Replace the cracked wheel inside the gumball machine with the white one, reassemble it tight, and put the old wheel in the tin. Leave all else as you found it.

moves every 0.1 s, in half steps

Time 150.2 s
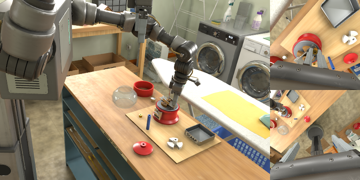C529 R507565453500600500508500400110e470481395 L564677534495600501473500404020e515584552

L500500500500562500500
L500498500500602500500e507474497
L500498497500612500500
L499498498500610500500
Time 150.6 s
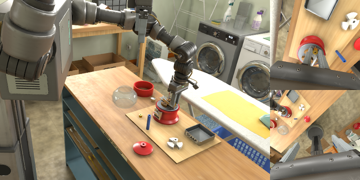C529 R507565453500600500508500400110e470481395 L564677534497600504422500437021e516579552

L500500500500610500500
L500500503500610500500
L500500500500594500491
L500500500500520500500
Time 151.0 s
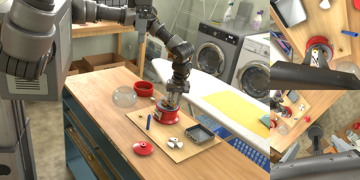C529 R507565453500600500508500400110e470481395 L564677534500600505400500510020e516575553

L500500500500436500500
L500500500500396500500
L500500500500390500500
L500500500500388500500
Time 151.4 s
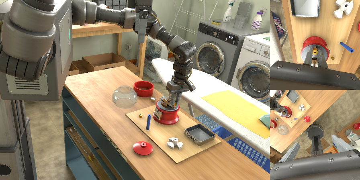C529 R507565453500600500508500400110e470481395 L564677534497600505413500451017e516580552

L500500500500388500500
L500500500500390500500e499514498
L500500500500404500510
L500500500502480499505
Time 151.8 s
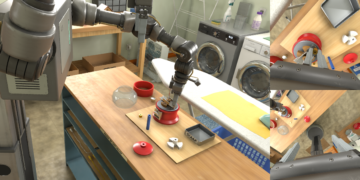C529 R507565453500600500508500400110e470481395 L564677534494600501473500404016e515584552

L500500500500564500500
L500500500500604500500e502472499
L502500499499610498500
L500498500500610500500
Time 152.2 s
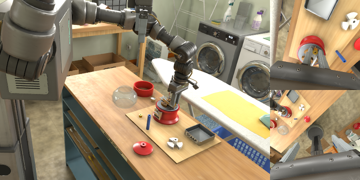C529 R507565453500600500508500400110e470481395 L564677534497600504422500437021e516579552

L497500500500610500500
L500500500500610500500
L500500500500596500491
L500498500500520500500
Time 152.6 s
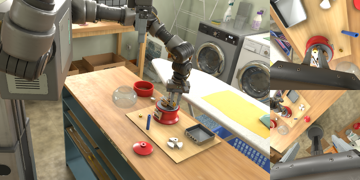C529 R507565453500600500508500400110e470481395 L564677534500600506400500510021e516574552

L500500500500438500500
L500500500500396500500
L500500500500388500500
L500500500500388500500
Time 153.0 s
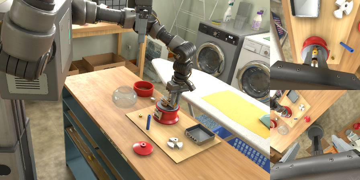C529 R507565453500600500508500400110e470481395 L564677534497600505413500451017e516579552

L500500500500388500500
L500500500500390500500e499516498
L500500500500406500510
L500500500500480500504
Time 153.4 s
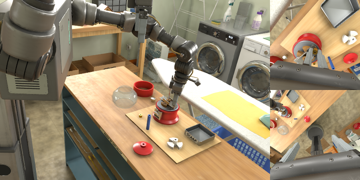C529 R507565453500600500508500400110e470481395 L564677534494600501473500404017e515583552

L500500500500562500500e503482497
L500500500500604500500
L499500498500612500500
L499500498499612498500
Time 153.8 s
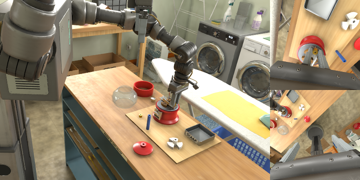C529 R507565453500600500508500400110e470481395 L564677534496600504422500437021e516579551

L500500500500610500500
L500498503500610500500
L500498500500594500491
L500500500500518500500
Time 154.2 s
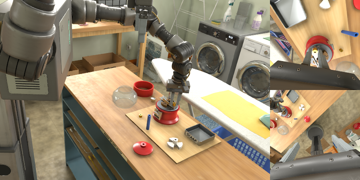C529 R507565453500600500508500400110e470481395 L564677534500600505400500510021e516574553

L502500499500438500500
L500500500500396500500
L500500500500388500500
L500500500500388500500
